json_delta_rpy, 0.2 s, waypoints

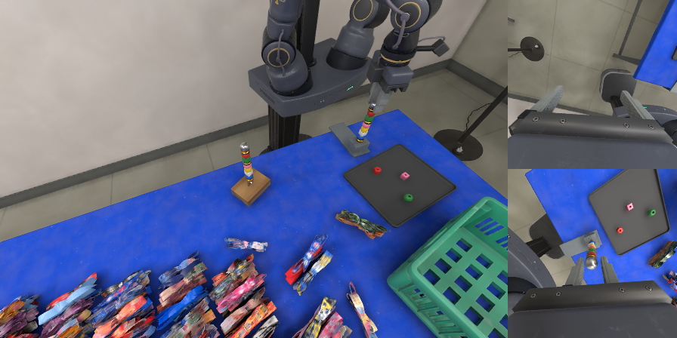R 409 -126 187, 0 0 -100, 88 -47 0, 32. L 406 400 323, 0 0 -100, 0 -100 0, 110. Base. Camera 698 -641 607, -54 25 -80, 51 86 -8

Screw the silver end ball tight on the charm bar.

{"right": {"position": {"x": 0.1, "y": 0.9, "z": -0.5}, "rotation": {"roll": 0.0, "pitch": 0.1, "yaw": 9.3}}, "left": {"position": {"x": 0.0, "y": 0.1, "z": 0.0}, "rotation": {"roll": 0.0, "pitch": -0.1, "yaw": 0.0}}, "base": {"forward": -0.1, "left": -0.2, "turn_left": 0.0}}
